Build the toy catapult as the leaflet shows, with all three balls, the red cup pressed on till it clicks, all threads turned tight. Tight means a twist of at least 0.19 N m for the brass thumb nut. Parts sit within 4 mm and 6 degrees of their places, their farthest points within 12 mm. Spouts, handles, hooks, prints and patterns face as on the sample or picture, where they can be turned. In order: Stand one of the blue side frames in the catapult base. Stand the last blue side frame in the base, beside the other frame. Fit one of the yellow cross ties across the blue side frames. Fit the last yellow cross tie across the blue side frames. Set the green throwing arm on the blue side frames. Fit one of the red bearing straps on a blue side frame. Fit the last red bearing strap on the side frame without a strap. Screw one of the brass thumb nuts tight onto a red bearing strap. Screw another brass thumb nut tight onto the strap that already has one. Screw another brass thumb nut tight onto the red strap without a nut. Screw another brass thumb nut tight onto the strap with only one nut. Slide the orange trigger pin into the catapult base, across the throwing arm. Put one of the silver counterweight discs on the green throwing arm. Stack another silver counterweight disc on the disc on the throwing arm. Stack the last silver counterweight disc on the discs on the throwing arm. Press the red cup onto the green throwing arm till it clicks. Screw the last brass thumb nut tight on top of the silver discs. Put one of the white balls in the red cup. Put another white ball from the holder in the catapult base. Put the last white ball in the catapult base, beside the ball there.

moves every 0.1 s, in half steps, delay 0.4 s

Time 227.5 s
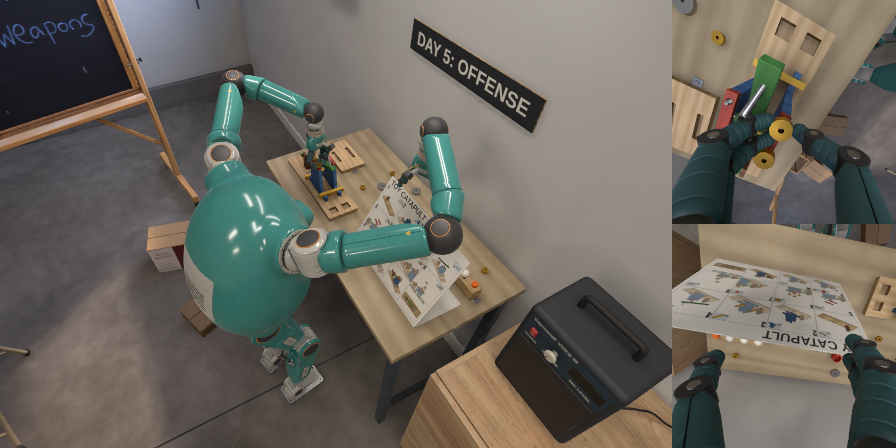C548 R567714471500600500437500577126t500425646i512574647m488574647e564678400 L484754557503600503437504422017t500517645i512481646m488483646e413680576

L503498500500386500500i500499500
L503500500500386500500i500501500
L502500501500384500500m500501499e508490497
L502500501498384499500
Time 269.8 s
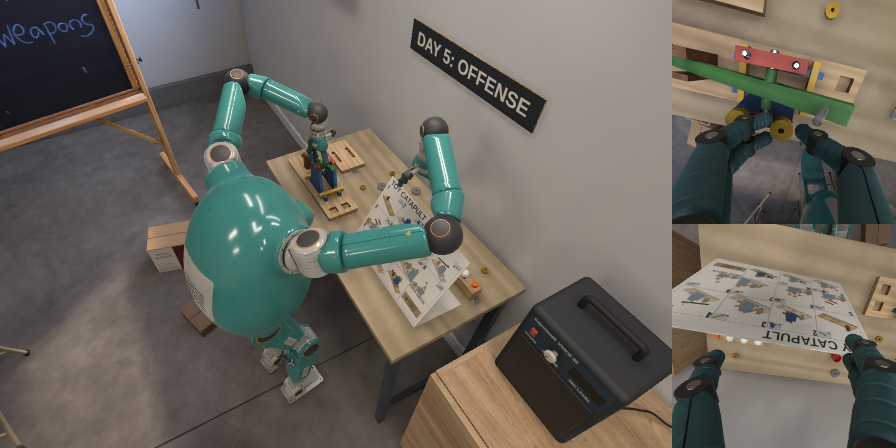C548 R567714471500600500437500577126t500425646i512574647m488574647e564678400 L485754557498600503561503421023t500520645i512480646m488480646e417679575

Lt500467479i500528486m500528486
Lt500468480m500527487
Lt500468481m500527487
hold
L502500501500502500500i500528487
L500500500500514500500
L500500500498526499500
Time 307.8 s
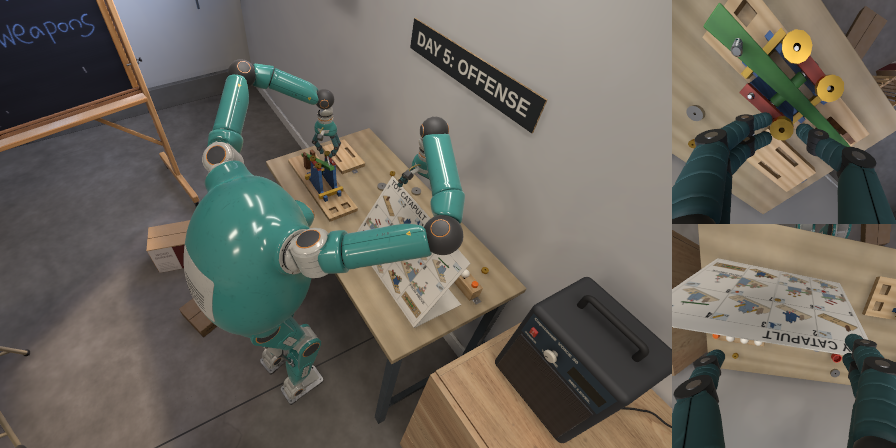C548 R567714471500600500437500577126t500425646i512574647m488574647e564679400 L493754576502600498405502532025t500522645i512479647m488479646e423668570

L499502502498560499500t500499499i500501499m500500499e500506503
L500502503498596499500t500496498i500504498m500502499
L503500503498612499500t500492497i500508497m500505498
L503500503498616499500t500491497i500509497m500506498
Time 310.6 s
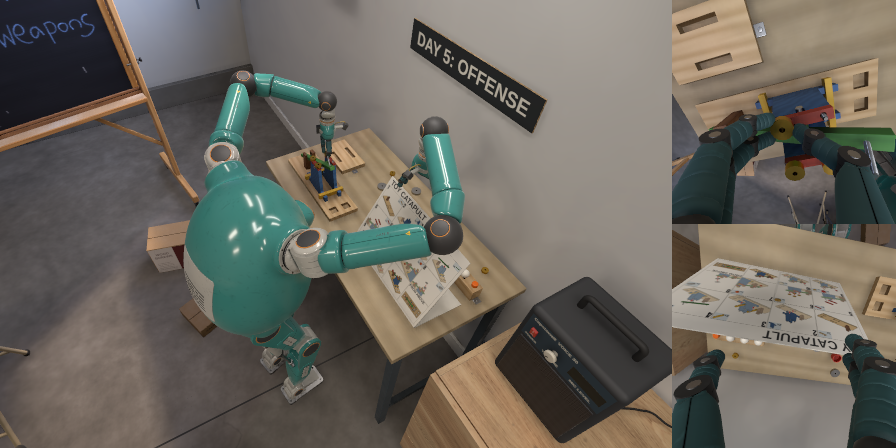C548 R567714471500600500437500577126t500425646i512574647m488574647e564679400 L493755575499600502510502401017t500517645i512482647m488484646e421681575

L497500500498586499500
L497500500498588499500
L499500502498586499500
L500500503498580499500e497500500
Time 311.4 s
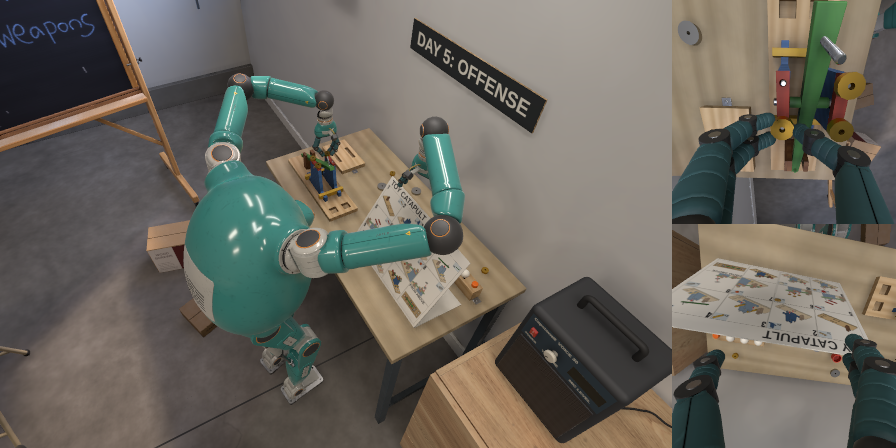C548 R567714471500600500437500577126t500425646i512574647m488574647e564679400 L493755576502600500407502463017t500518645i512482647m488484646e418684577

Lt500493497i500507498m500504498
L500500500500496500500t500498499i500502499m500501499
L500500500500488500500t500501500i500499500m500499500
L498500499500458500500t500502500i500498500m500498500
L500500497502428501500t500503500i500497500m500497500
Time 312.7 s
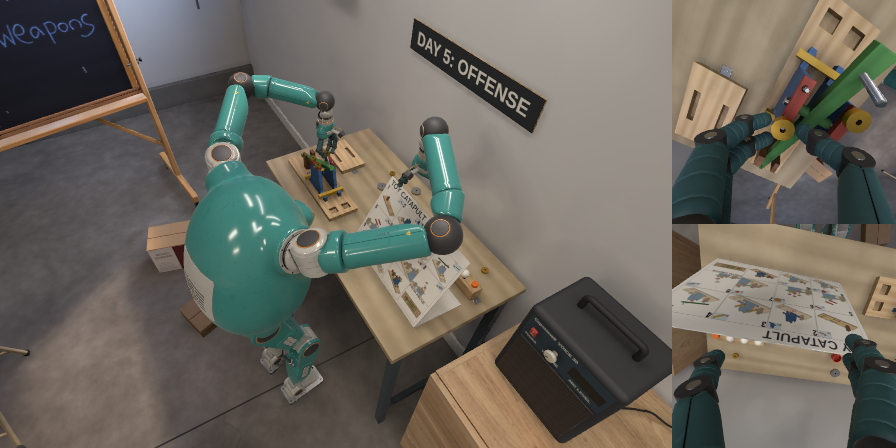C548 R567714471500600500437500577126t500425646i512574647m488574647e564679400 L493755575501600502449502414024t500521645i512479647m488481646e419682576

L500500497t500497501i500504500m500504500
L501500496t500496501i500505500m500505500
Lt500496500i500505500m500505500
Lt500494500i500505500m500501500
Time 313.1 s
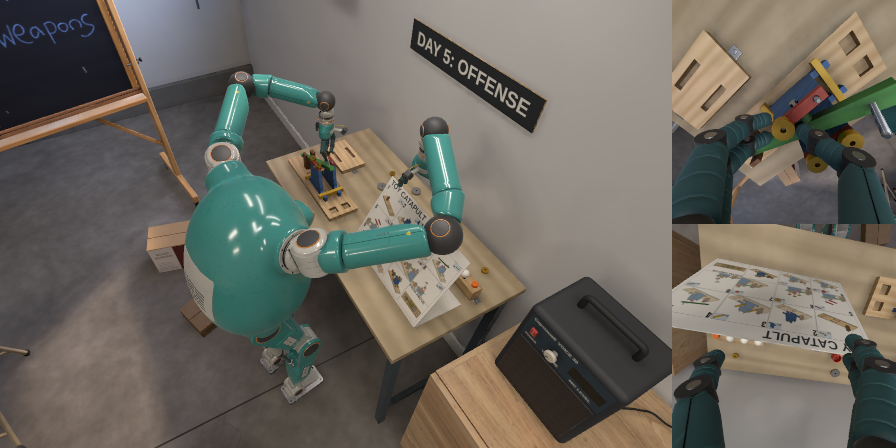C548 R567714471500600500437500577126t500425646i512574647m488574647e564679400 L493754575500600502471502404026t500522645i512479647m488479647e420682576

Lt500493497i500505498m500506498
Lt500480490i500515493m500516493
L500502500500512500500t500475487i500520491m500521491
L500502500500526500500
L500500500500532500500m500521491
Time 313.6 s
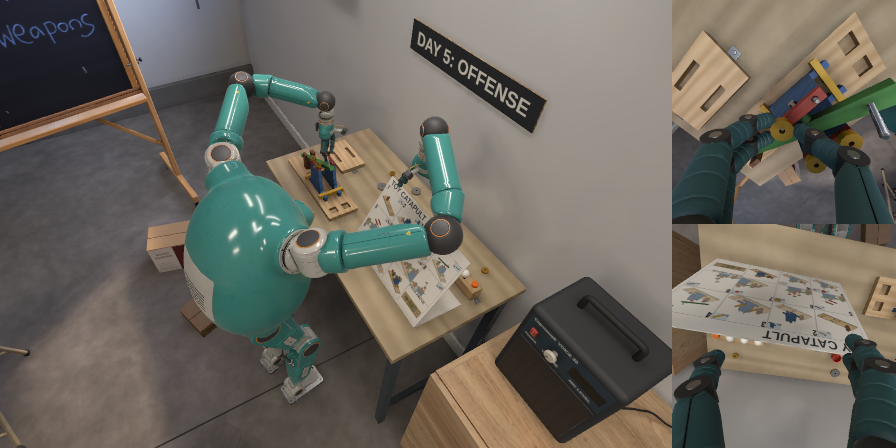C548 R567714471500600500437500577126t500425646i512574647m488574647e564679400 L493754575500600502471502404019t500518646i512482647m488482647e420682576

L500500500500532500500t500474486i500521491m500524490
L502500501500532500500t500471483i500524489m500526488
L502500501500530500500t500468481i500526488m500528486
L500500500500520500500
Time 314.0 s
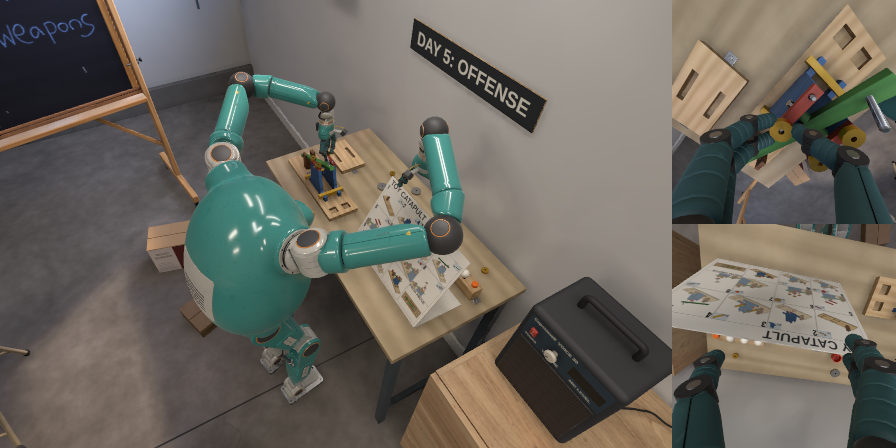C548 R567714471500600500437500577126t500425646i512574647m488574647e564679400 L493755575501600502459502409015t500516645i512484646m488483646e420682576

hold
hold
hold
L500500500498508499500e501494498
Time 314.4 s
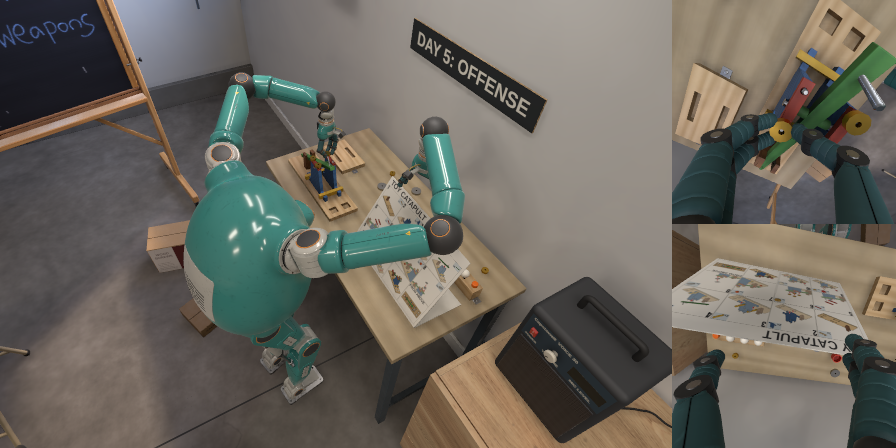C548 R567714471500600500437500577126t500425646i512574647m488574647e564679400 L493755575501600502440502420014t500515644i512485646m488484646e420683576

L500500500498518499500
L500500500499522502500
L500500500499520502500
L500500500500520500500
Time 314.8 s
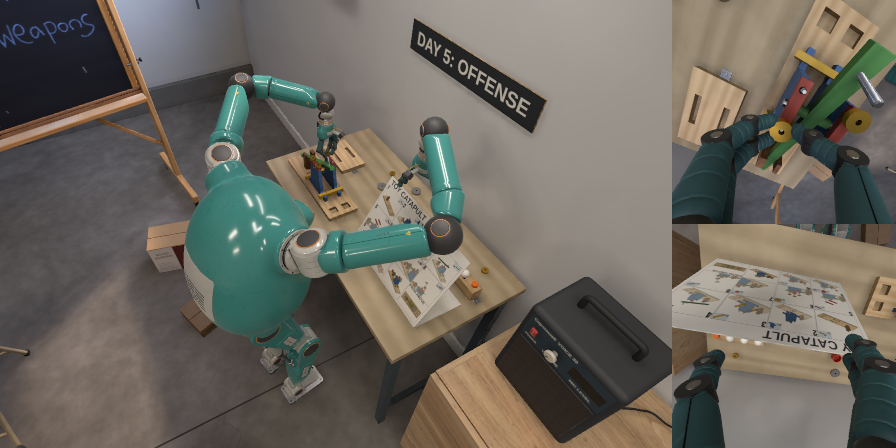C548 R567714471500600500437500577126t500425646i512574647m488574647e564679400 L493755575501600502439502421014t500515644i512485646m488484646e419683576

L500500500500520500500
L500500500500514500500
hold
hold
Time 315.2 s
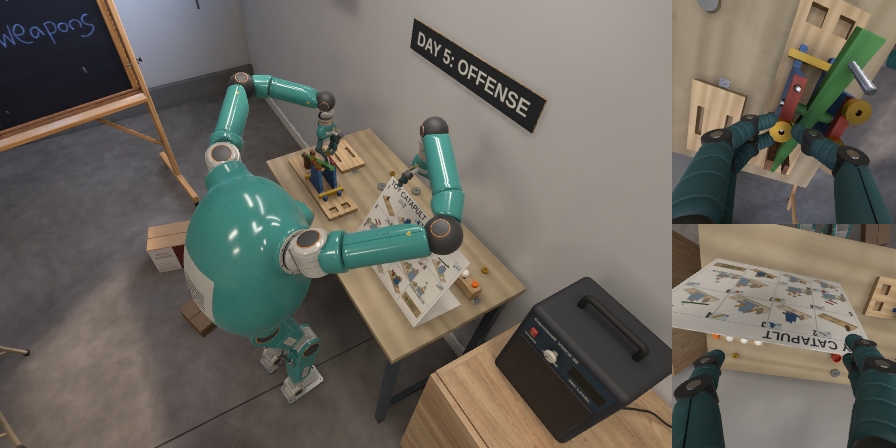C548 R567714471500600500437500577126t500425646i512574647m488574647e564679400 L493755575501600501428501431014t500516644i512485646m488484646e419683576

L500498500t500475487i500519492m500522490
Lt500491497i500507498m500508498
L500496500t500501500i500499500m500499500
L500494500t500502500i500498500m500498500
L500486500498500499500
L497476503498494499500t500500499
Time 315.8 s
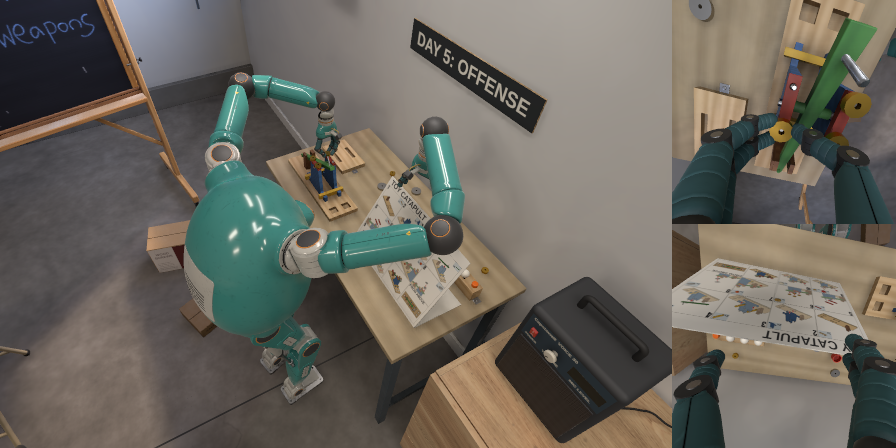C548 R567714471500600500437500577126t500425646i512574647m488574647e564679400 L493755575501600501423502436014t500516644i512485646m488484646e419683576

L493474518500474500500
L489480535500450500500t500501500i500499500m500499500
L486498544499434502500t500502501i500498500
L486514544499428502500t500502501e494500500
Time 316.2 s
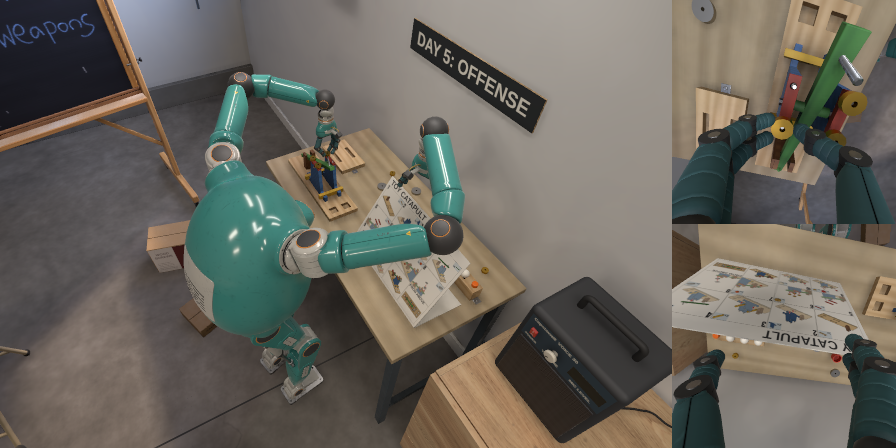C548 R567714471500600500437500577126t500425646i512574647m488574647e564679400 L493752575502600501423502436019t500518645i512482646m488481647e419683576

L485524542499428502500t500502501e494502500
L486526541500428500500e496506502
L485530542500426500500
L488532542500428500500
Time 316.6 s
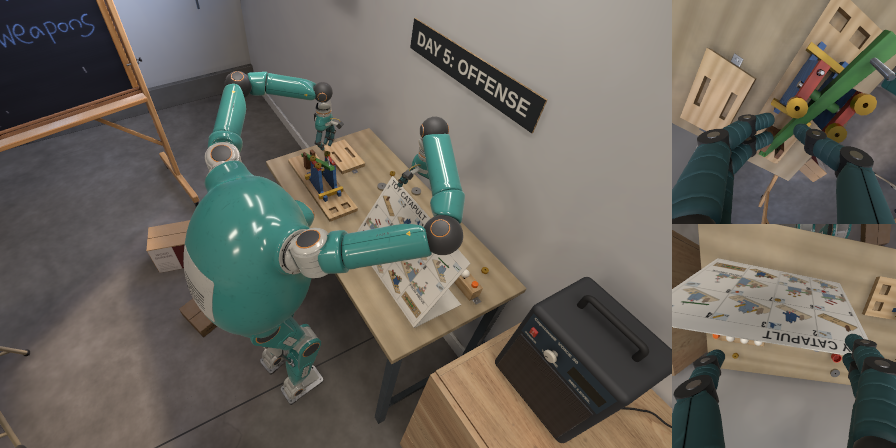C548 R567714471500600500437500577126t500425646i512574647m488574647e564679400 L490750583501600500454501411021t500519645i512481646m488481647e416682576

L488530542502428501500
L487528539502430501500
L490522531500444500500
L492516522500460500500
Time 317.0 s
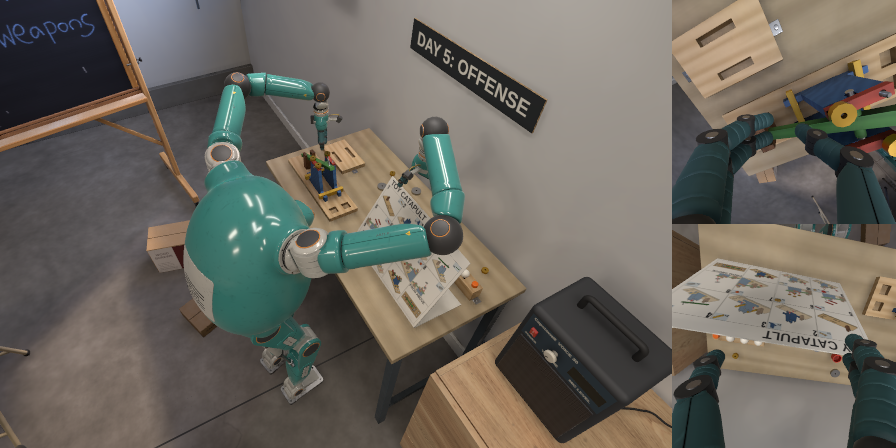C548 R567714471500600500437500577126t500425646i512574647m488574647e564678400 L487756592501600500507500400023t500521646i512481646m488481647e416683576

L495508512500478500500
L499504504500492500500
hold
hold
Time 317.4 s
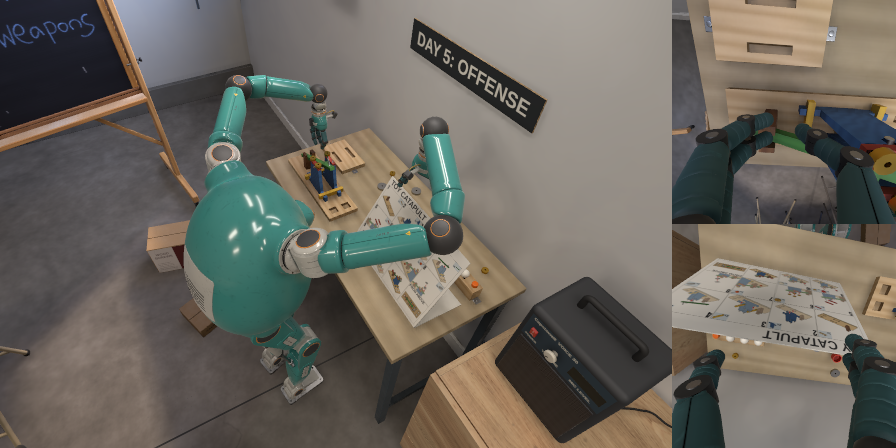C548 R567714471500600500437500577126t500425646i512574647m488574647e564679400 L485761599500600500551500414023t500521646i512481646m488481647e416686577

hold
B501499495
B502496487
B504493477
B505491467
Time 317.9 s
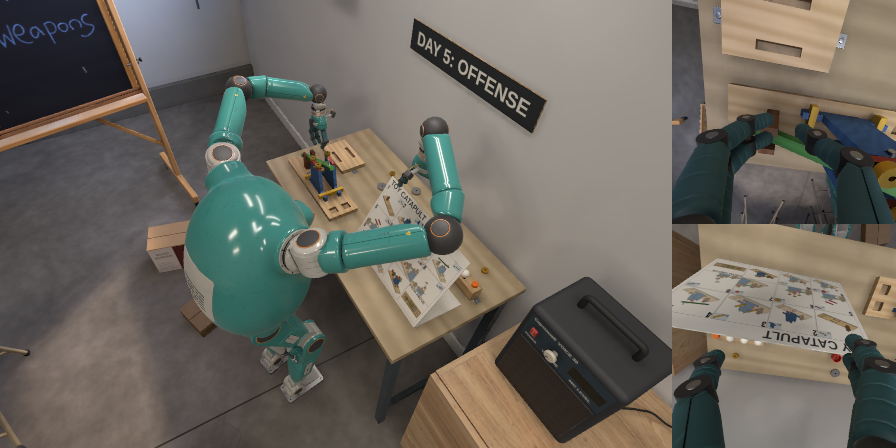C548 R567714471500600500437500577126t500425646i512574647m488574647e564678400 L484762600500600500557500418023t500521646i512481646m488481647e416687577

B506488458
B507485450
B509484444
B510482437
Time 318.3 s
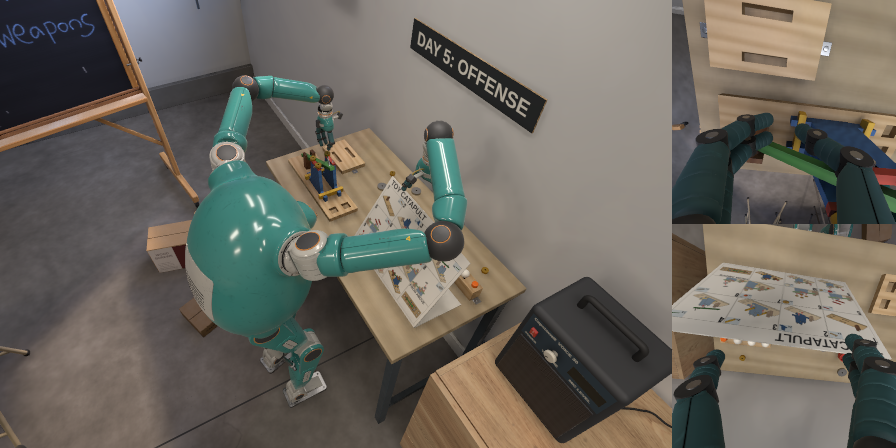C548 R570714464500600500440500580126t500425646i512574647m488574647e564678395 L494762597500600500552500415023t500521646i512481646m488481647e422687578

B510480431
B510478426
B511477423
B511477420
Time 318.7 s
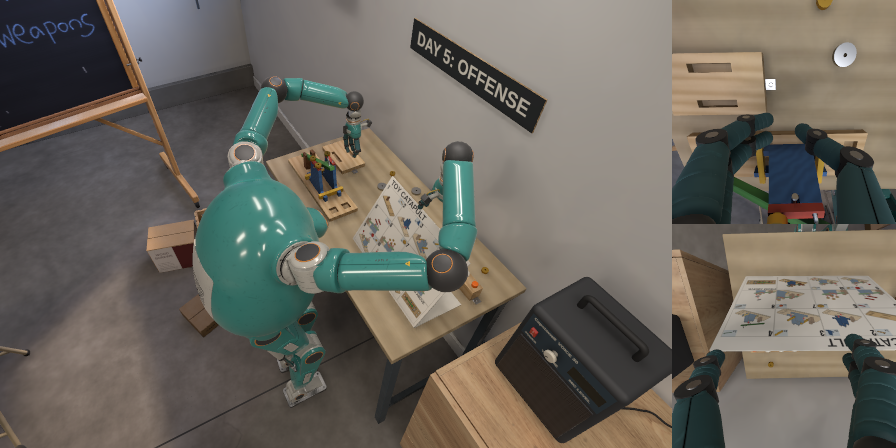C548 R578714441500600500454500589126t500425646i512574647m488574647e561678375 L524762584500600500538500408023t500521646i512481646m488481647e448687576

B511477419
B511476418
B511477420
B511477422
